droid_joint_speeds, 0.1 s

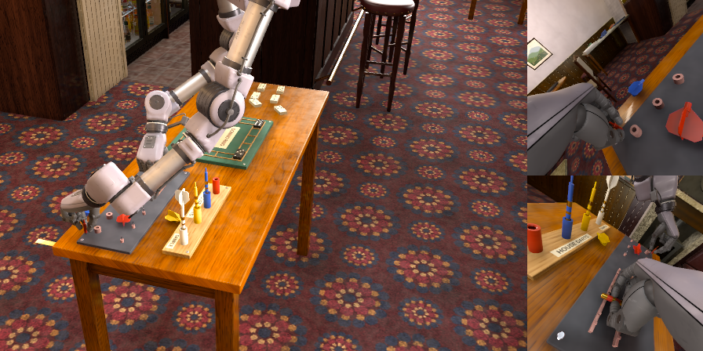R joints -20 -5 81 -143 50 108, 262 -33 8, -11 8 -99, 64 77 -1, 0, tips 15 36 108, 22 56 110, 5 43 74, -11 40 66, -27 38 60. L joints 21 6 37 -122 50 83, 514 133 29, 5 -8 -100, -51 85 -10, 8, tips 15 -35 124, 21 -57 125, 5 -59 125, -11 -40 66, -27 -38 59. Torso joints 657. Base. Camera 655 1425 940, -38 -76 -52, -90 43 2

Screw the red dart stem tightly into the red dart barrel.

[0.00, 0.00, 0.00, 0.00, 0.00, 0.00, 1.00, 0.000, 0.000, 0.000, 0.000, 0.000, 0.000, 0.000, 0.000, 0.000, 0.000, 0.000, 0.000, 0.000, 0.000, 0.000, 0.00, 0.00, 0.00, 0.00, 0.00, 0.00, 1.00, 0.000, -0.016, 0.000, 0.003, 0.009, 0.002, 0.000, 0.013, 0.000, 0.000, 0.000, 0.000, 0.000, 0.000, 0.000, 0.000, 0.000, 0.000, 0.00]
